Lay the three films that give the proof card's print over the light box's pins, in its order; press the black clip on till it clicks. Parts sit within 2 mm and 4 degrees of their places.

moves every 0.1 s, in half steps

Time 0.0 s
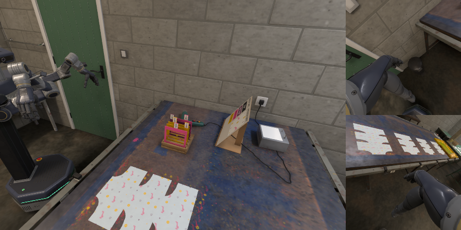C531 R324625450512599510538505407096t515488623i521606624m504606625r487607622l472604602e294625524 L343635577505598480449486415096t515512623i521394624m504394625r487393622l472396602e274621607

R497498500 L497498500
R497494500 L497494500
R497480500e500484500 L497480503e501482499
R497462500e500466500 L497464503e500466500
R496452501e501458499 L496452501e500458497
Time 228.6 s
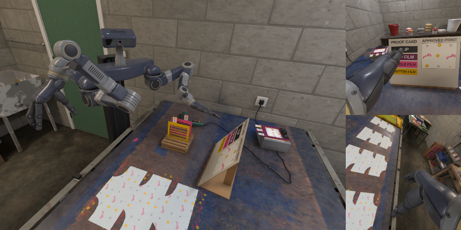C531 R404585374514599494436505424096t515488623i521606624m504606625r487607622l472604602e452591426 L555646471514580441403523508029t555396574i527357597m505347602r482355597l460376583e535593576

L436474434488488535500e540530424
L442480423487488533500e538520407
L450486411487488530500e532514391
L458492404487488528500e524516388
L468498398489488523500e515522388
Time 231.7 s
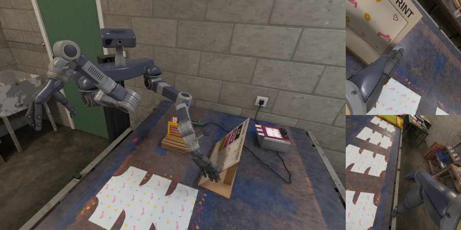C531 R403585374514599494436505424096t515488623i521606624m504606625r487607622l472604602e452591426 L541657372490547412421443478029t555396574i527357597m505348603r482355597l460376583e523619489

L523500544
L525498550500498500500
L525498552m499498499
L527498551
L525498550m499498498e529500544
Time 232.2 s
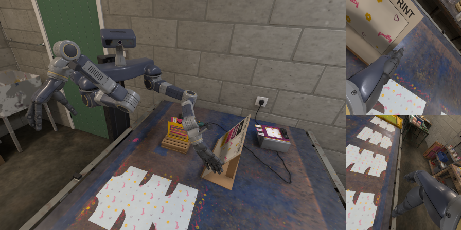C531 R403585374514599494436505424096t515488623i521606624m504606625r487607622l472604602e452591426 L547657384491547412421443477029t555396574i527357597m505347603r482355597l460376583e533620501

L525498550
L525498550m500497496
L525500550500498500500m500498497
L527500551m500498497
L525498550m500499499e517502544
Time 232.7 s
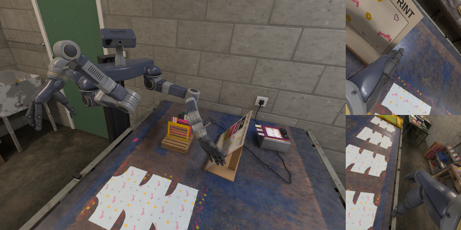C531 R403585374514599494436505424096t515488623i521606624m504606625r487607622l472604602e452591426 L555657398492547412421443477030t555396574i527357597m504346601r482355597l460376583e539621514

L525498550m500500499e516498542
L524498548m500501500e513504545
L519500542m500500499e509506537
L515500532m499500500e506504524
L509500519m500501501e503500513
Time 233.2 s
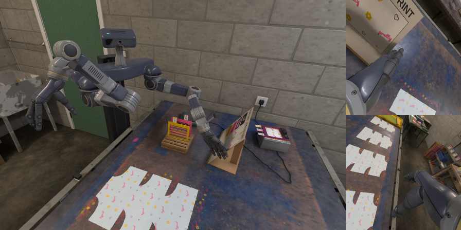C531 R404585374514599494436505424096t515488623i521606624m504606625r487607622l472604602e452591426 L561657410492547412421443477030t555396574i527357597m504347601r482355597l460376583e542622526

Lm500501501
hold
Lm500500501
hold
Lm500498499
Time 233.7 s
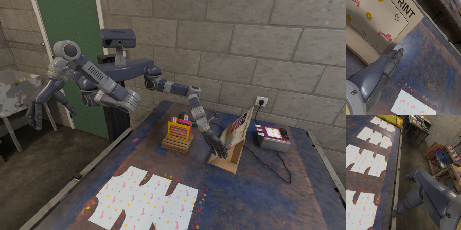C531 R404585374514599494436505424096t515488623i521606624m504606625r487607622l472604602e452591426 L562657411492547412421443476029t555396574i527357597m504348604r482355597l460376583e543622527

hold
L500498503
Lm500499498
L499498501
hold
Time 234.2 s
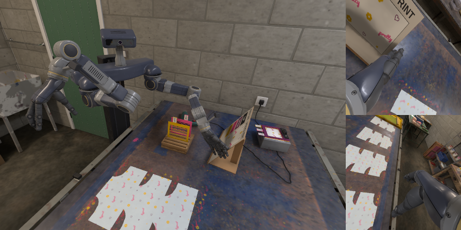C531 R404585374514599494436505424096t515488623i521606624m504606625r487607622l472604602e452591426 L562657411492547412421443477029t555396574i527357597m504348604r482355597l460376583e543622527

Lm500499498
L507498507500498500500m500498497
L523498517500494500500
L538498525500492500500m500497497
L544498528500492500500
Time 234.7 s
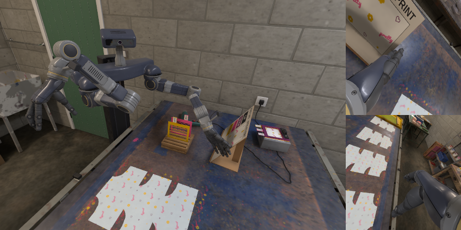C531 R403585374514599494436505424096t515488623i521606624m504606625r487607622l472604602e452591426 L568657414495547412423443473029t555396574i527357597m504348604r482355598l460376583e543622529

L542498529500492500500e503496516
L542500529500490500500e503492513
L541498531500490500500m500498497
L538498533500492500500
L532498539m500499498
